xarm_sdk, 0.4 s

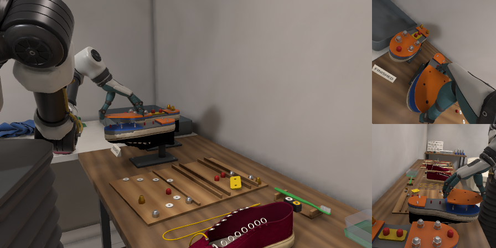R 561 -249 188, 0 0 -100, 39 -92 0, 96, tips 16 -22 117, 21 114 120, 5 114 121, -12 114 117, -28 104 102. Base. Camera -530 -368 418, 97 -10 -24, -10 -99 -1
arm.set_servo_cartesian([560.7, -249.3, 188.0, -179.9, 0.1, 23.1])
arm.set_gripper_position(850)
arm.move_thumb(15.7, -21.9, 117.1)
arm.move_index(20.6, 113.6, 120.0)
arm.move_middle(4.5, 113.7, 121.3)
arm.move_ring(-11.8, 113.6, 117.3)
arm.move_little(-27.8, 104.5, 101.9)
base.move(0.0, 0.0, 0.0)

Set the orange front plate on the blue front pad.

arm.set_servo_cartesian([561.3, -247.8, 173.0, -180.1, 0.0, 22.0])
arm.move_thumb(14.6, -20.8, 117.3)
arm.move_index(20.9, 106.3, 122.9)
arm.move_middle(4.1, 112.2, 121.3)
arm.move_ring(-11.6, 112.7, 117.6)
base.move(-0.1, -0.2, 0.0)
